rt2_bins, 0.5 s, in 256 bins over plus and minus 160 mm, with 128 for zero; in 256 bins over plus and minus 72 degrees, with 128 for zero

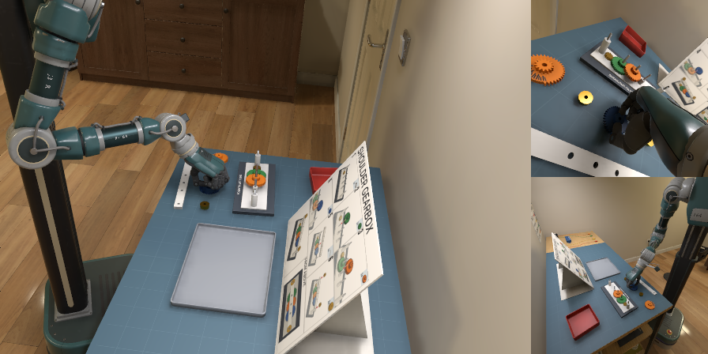R 342 -212 4, 0 0 -100, 93 -36 0, 7, tips 18 29 106, 18 59 107, 7 44 72, -10 40 64, -21 39 58. Base. Camera 85 -1275 801, 30 77 -57, 94 -32 7

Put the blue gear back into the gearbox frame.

0 138 122 189 128 128 128 255 127 126 129 127 129 128 128 128 124 128 128 124 128 128 125 128 128 128
